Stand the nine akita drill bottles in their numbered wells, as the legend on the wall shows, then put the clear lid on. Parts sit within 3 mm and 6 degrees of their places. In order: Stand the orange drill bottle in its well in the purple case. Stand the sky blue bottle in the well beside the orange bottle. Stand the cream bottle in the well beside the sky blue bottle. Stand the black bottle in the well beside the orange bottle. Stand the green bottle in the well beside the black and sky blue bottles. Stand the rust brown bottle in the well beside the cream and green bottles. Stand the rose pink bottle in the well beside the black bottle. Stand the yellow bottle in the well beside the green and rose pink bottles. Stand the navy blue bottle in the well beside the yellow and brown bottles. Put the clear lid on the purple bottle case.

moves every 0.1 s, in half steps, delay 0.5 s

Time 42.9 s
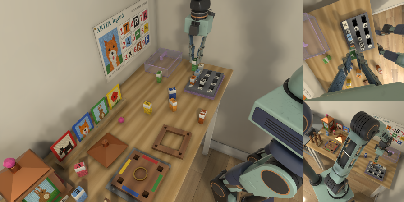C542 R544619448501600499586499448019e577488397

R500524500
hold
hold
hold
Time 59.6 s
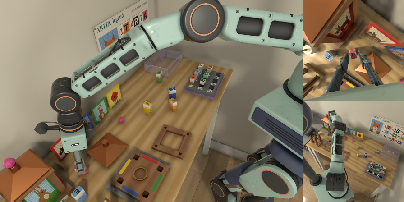C542 R432644337484599494464500593033e522545363

R501450503500508500500
R506416507500516500500
R518404514498526499500
R538404528498534499500
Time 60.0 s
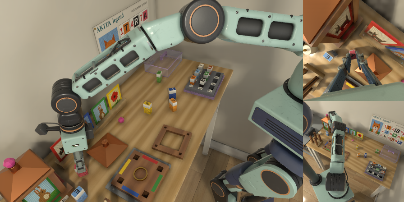C542 R432644337484598494464500593019e522545363

R560418544501538498500
R579450560501540498500
R589480568499542497500
R592496572499546497500
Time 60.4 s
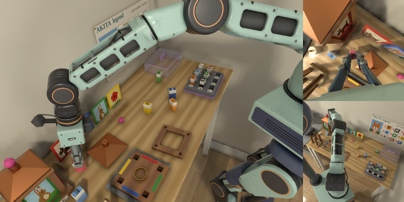C542 R432635338483598495471500596019e524538363

R593498570501548498500
R596500571501550498500
R596500573501550498500
R596500573499552497500
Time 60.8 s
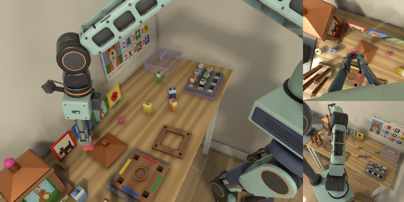C542 R445618347482598500498500600019e535515368

R593500570499552497500
R593500570501552498500e548466504
R594500572501554498500
R594500572501554498500
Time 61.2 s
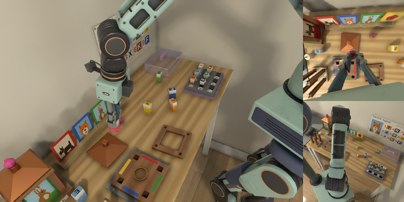C542 R465617362482598505533501594019e548500370

R593500570501552498500
R593500570501554498500
R596502573501554498500
R596502573501552498500
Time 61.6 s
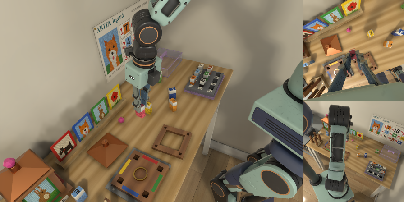C542 R485617378486598511567501574019e560491371

R590504571501550498500
R594506572501550498500
R596510573501548498500
R594512572501544498500
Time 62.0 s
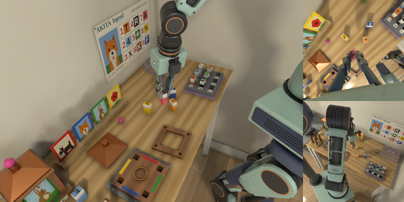C542 R506618393491598516591502541019e570485371

R594516572501542498500
R593522570501540498500
R590528566503536499500
R577540559502532501500
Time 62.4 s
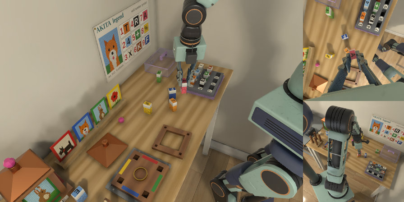C542 R527619409498598517600501503019e577482373

R558550543500524500500
R533552526501516498500
R511544509503508499500
R502524501
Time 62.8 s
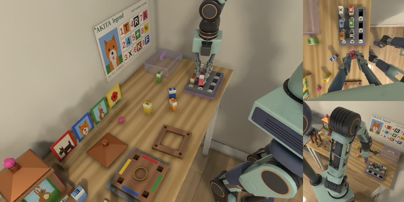C542 R547622425504599516596501471019e580482379

hold
R498500499
hold
hold
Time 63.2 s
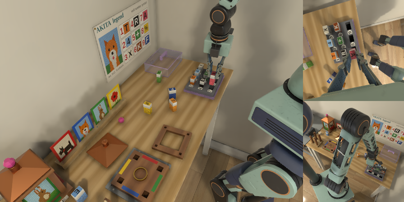C542 R560632434507599515588501453019e575486388

hold
R502502501
R502506501
R500510500
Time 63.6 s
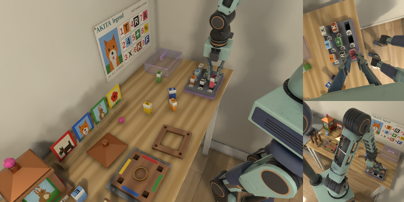C542 R560635434507598516588501452019e572488389

R500512500
R500512500
R500510500
R500510500
R500512500
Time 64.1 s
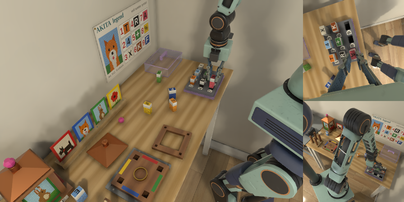C542 R560636435507598516588501452019e572488390

R500512500
R500510500
R500510500
R500512500
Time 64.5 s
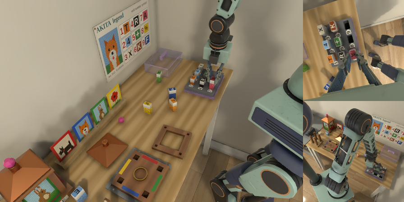C542 R560639435508598516588501452019e570490391

R500510500
R500508500
hold
R500502500
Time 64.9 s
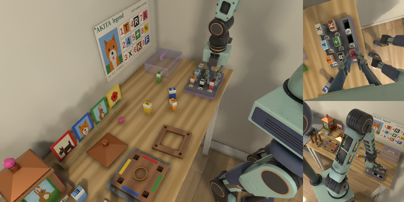C542 R560641435508598516588501452019e568491393

hold
hold
R500502500500500500511
hold
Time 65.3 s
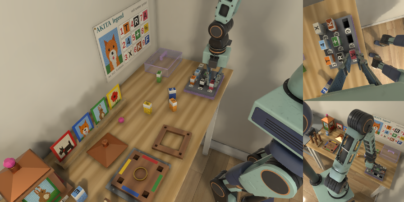C542 R560643434507598516588501452019e566493394

hold
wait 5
R500492500
R500470500
R494446498
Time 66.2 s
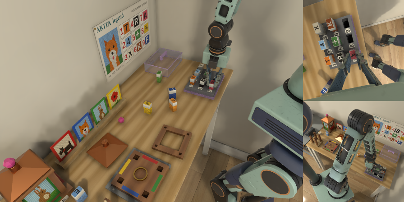C542 R560643435507598516588501452020e566493394

R476426490497500501500
R449422482496500500500
R421438472495500502500
R401462462493500501505
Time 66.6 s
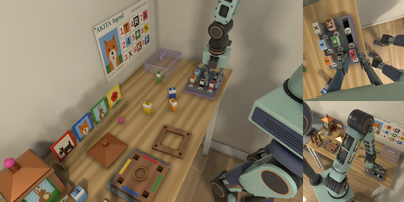C542 R560643435507598516588501452030e566493394

R390478458493500501500
R389488460492500503511
R390494458491500505500
R389500460491500505505
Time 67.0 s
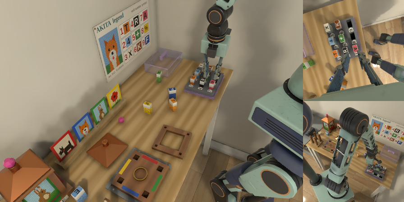C542 R555629432507599515588501452030e576485385

R387504459493498506500e454528507
R390508458494498504500
R392514459494500504500
R397522461494500504500
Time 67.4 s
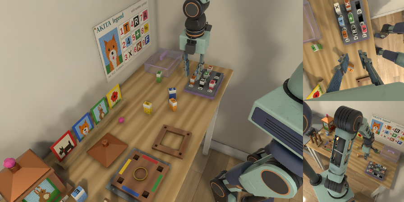C542 R532622424505599510588500452041e571486381

R408534467494500504500
R426542475496500505500
R458544485
R483536493499500504500
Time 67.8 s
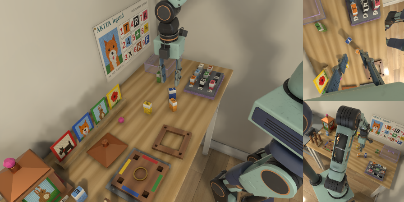C542 R508623415503600505588500453046e560492381

R498518499
R501504503
hold
R500500500
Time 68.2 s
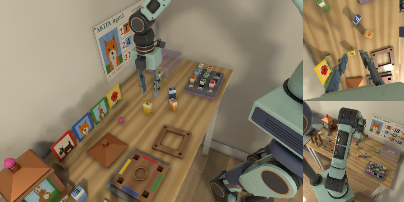C542 R488630407502600501588499452046e548502381

R500504500
R497514497
R496526494
R498536495
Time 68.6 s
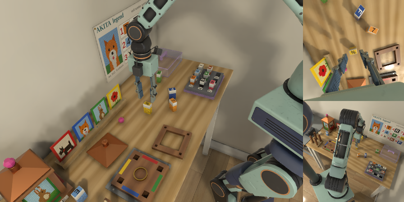C542 R486634407500600500588500452046e545505382

R499536497
R498528499
R500520500500500500480
R500512500
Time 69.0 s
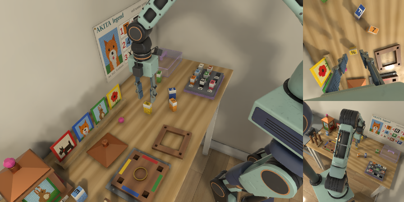C542 R486635407500600500588500452046e545506382

R500506500
hold
R500502500
hold
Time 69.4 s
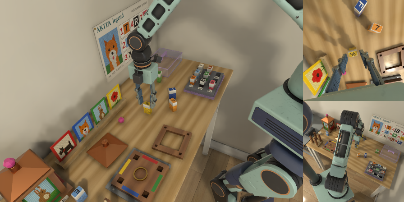C542 R485643406500600500588500452046e541510383

hold
hold
hold
R502478501500498500500
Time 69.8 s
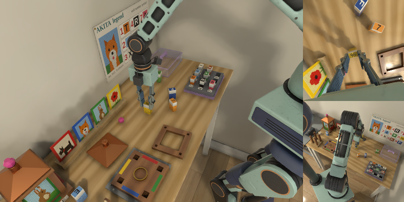C542 R485644406500600500588500452031e541511383

R504452501500492500500
R518424509500482500500
R537412519500470500500
R564418534500460500500
R584436543498454499500
R593456548499452497500
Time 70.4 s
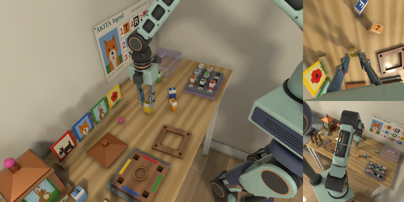C542 R485641406500600500589500454031e541510383

R598468550499448497500
R602480552501446498500
R606488553501444498500
R602496552501444498500
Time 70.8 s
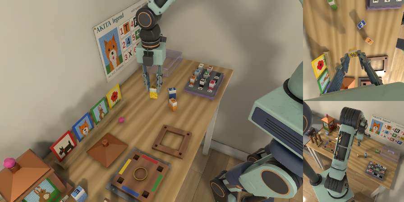C542 R496624411499600501597501477031e554498384

R602498552499444497500
R606500553498442499500
R604500553500444500500
R604500553501448498500
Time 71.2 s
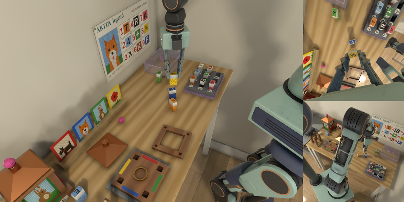C542 R518618422499600500599501517031e570488389

R604502553501450498500
R599514553501454498500
R596532550501460498500
R565558532501470498500
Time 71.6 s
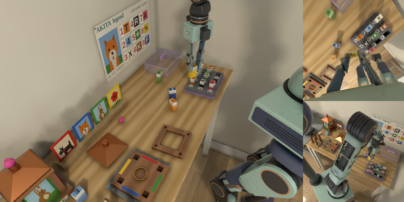C542 R540618434499600499583501556031e583484393

R531574515503482499500
R509568504503490499500
R502548501
R498524499
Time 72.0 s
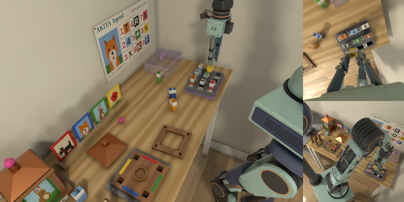C542 R563620445500600499558501581031e594483397

R498506499
hold
hold
R500500500
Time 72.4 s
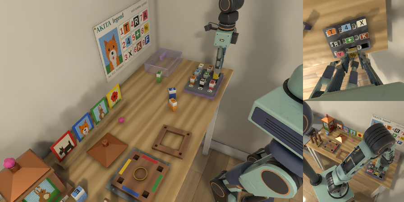C542 R569634448500600500548500588031e594489409

R500504500
R501506498
R501508498
R500510500
R500512500
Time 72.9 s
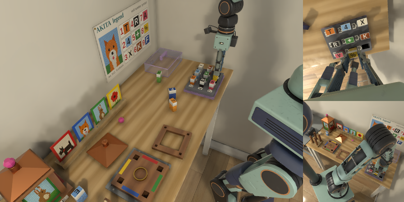C542 R569636448500600500548500588031e592490411

R500512500
R500512500
R500510500
R500510500
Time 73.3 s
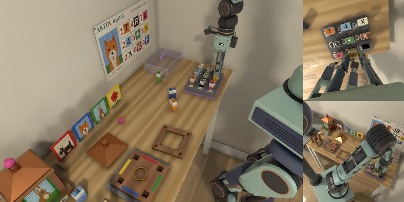C542 R569637448500600500548500588031e592491411

R500512500
R500512500
R500510500
R500508500
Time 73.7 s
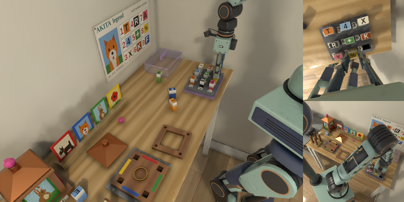C542 R569639448500600500548500588031e591492413

hold
hold
hold
R498500499500502500513
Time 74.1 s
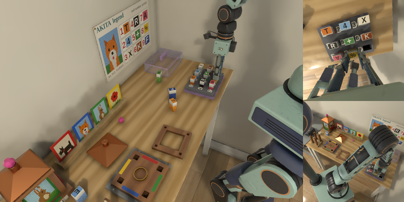C542 R569642448500600500548500588031e590494415

hold
R500500500500500500500
hold
R500496500
R500474500
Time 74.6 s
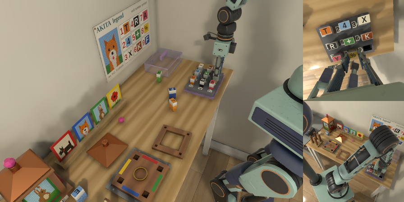C542 R569643448500600500548500588031e590495416

R494448498500498500500
R471426491500488500500
R445424480500478500497
R415450470500470500500
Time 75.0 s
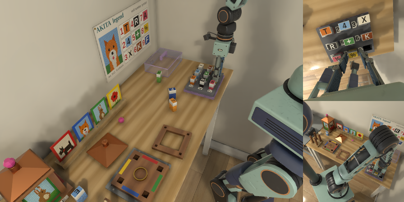C542 R569643448500600500548500588044e590495416

R394478464498464499495
R385494460498462499500
R383500457500460500497
R385504458499460502500
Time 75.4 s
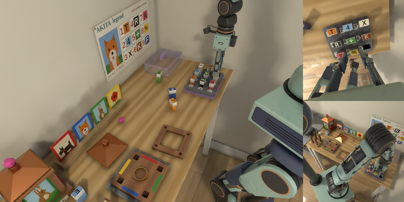C542 R567633447500600500545500589044e592489408

R389512460499464502500
R400520464499470502500
R418526469500476500500
R445534480500484500500
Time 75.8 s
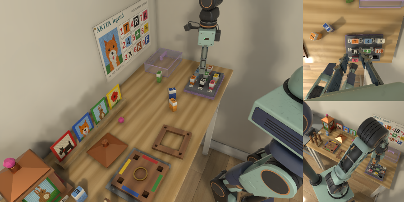C542 R546626440500600500521500598039e586488403

R475534492501492503500
R492522499
R498506499499498502500
hold
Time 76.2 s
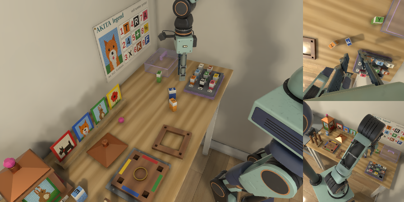C542 R522628431500600500494500600036e574494405

hold
R504512501
R507526505
R507534505
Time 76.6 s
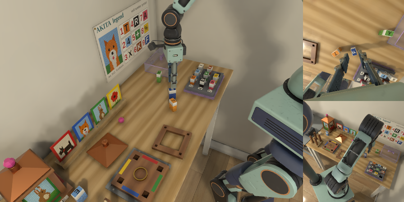C542 R514634428500600500486500599036e567499407

R504538501
R501532498
R500524500502500501479
R499514502
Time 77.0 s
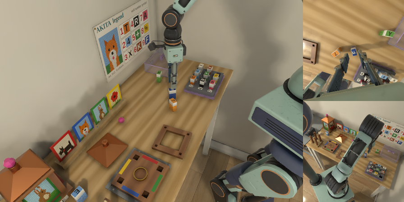C542 R514635428500600500485500599036e567499407

R500508500500500500500
hold
hold
R502478501500498500500
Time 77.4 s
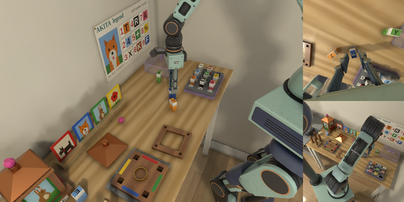C542 R515643429500600499485501599036e564503410

R504450501500494500500
R514422508500486500500
R530408516500476500500
R555414531498470499500
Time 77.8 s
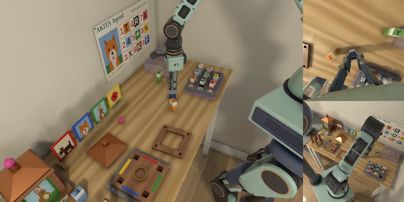C542 R515645429500600500485500599019e563504410

R575426543498466499500
R590452549498464499500
R599470555500462500500
R602484556500460500500
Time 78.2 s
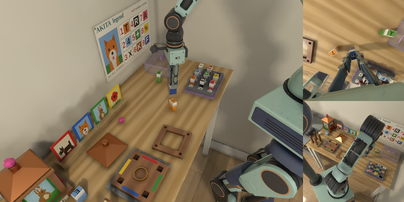C542 R516635430500600500480499598019e569498408

R604492557501458498500
R602500556501460498500
R600504557501462498500
R599516555500462500500
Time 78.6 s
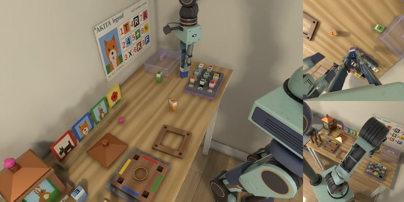C542 R531619438500600500457500590019e586489406

R594534551500464500500
R567558538503472499500
R540572523503478499500
R518566509503486499500
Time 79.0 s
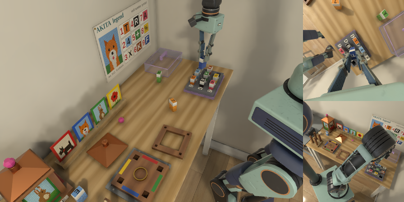C542 R554617450500600500432500573019e600487407

R506546502
R498526499
R498508499500500500500
hold
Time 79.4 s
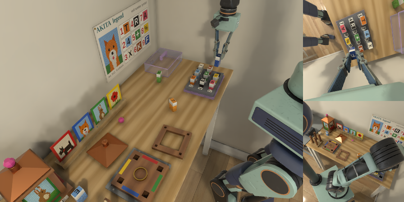C542 R573624461499600499416500554019e610491414

R500498500
R500500500
R503504499
R503508499500498500500
